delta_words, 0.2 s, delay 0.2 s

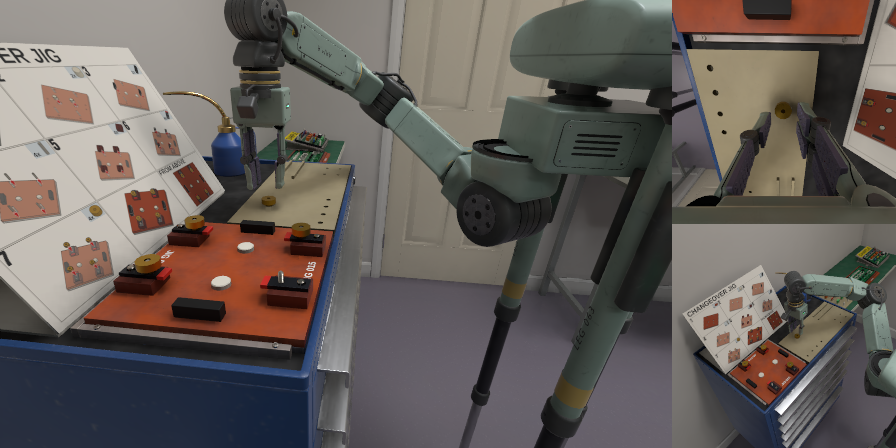R -117 194 599, 0 100 0, -99 0 10, 33. Base. Camera 260, 1 43 90, 100 -3 0

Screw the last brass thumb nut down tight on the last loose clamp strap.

R right 1 down 4 tipaway 0 B500500500
